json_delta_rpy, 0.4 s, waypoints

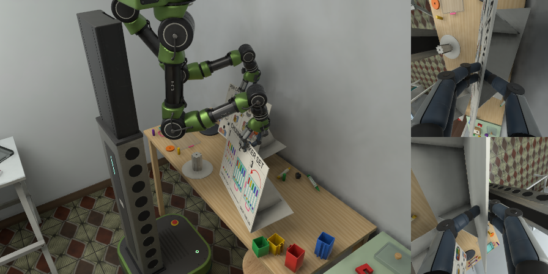R 284 -375 333, -41 13 -90, -86 27 43, 0, tips 0 -6 144, 12 8 147, -12 7 147. L 568 -23 335, -28 4 -96, 95 -14 -28, 0, tips 0 8 144, 12 -5 145, -12 -6 146. Base. Camera -471 -1254 1169, 44 70 -56, 83 -55 -3

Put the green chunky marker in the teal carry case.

{"right": {"position": {"x": -6.9, "y": 6.5, "z": -29.6}, "rotation": {"roll": 0.1, "pitch": 0.2, "yaw": -2.5}, "thumb": {"thumb_x": 0.0, "thumb_y": 24.1, "thumb_z": -14.0}, "index": {"index_x": 0.0, "index_y": -23.9, "index_z": -13.0}, "middle": {"middle_x": 0.0, "middle_y": -23.9, "middle_z": -13.0}}, "left": {"position": {"x": 9.6, "y": -6.8, "z": -29.7}, "rotation": {"roll": 0.0, "pitch": -1.0, "yaw": -2.7}, "thumb": {"thumb_x": 0.0, "thumb_y": -23.3, "thumb_z": -13.2}, "index": {"index_x": 0.0, "index_y": 18.6, "index_z": -9.9}, "middle": {"middle_x": 0.0, "middle_y": 23.9, "middle_z": -14.0}}, "base": {"forward": 0.1, "left": 0.1, "turn_left": 0.0}}
